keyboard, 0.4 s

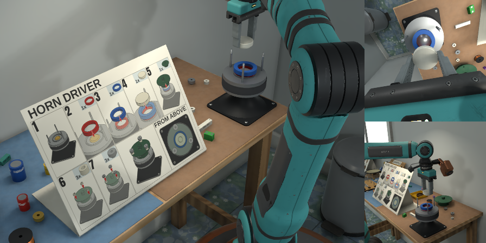R 174 598 1248, 0 100 0, -72 0 -69, 52. Base. Camera 818, 0 58 82, 100 0 0

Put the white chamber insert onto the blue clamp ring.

> d2 f38 s1 x9
